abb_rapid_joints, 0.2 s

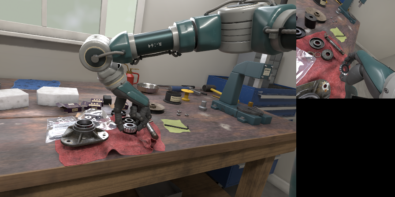R joints 96 8 -111 78 -94 107 -22, 551 -33 922, 0 -2 -100, -1 -100 2, 33, tips 15 24 124, 23 71 125, 6 72 125, -10 41 57, -22 41 52. Torso joints 687. Camera 88 181 1147, 84 -47 -26, -45 -88 15
MoveAbsJ [95.7,8.4,-111.0,78.5,-94.1,107.3,-21.9], vmax, fine, tool0;
g_MoveTo 32.9;
Set_thumb [15.2,23.6,124.0];
Set_index [23.5,71.4,125.4];
Set_middle [6.0,71.6,125.0];
Set_ring [-9.9,41.4,56.8];
Set_little [-21.6,41.4,51.5];
Set_torso [687.1];

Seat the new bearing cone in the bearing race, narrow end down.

MoveAbsJ [96.8,8.3,-111.0,79.8,-94.8,107.3,-23.4], vmax, fine, tool0;
g_MoveTo 17.9;
Set_thumb [15.2,38.6,120.5];
Set_index [22.5,62.9,123.4];
Set_middle [6.0,63.1,123.0];
Set_ring [-10.0,41.5,56.7];
Set_little [-21.3,41.3,51.5];
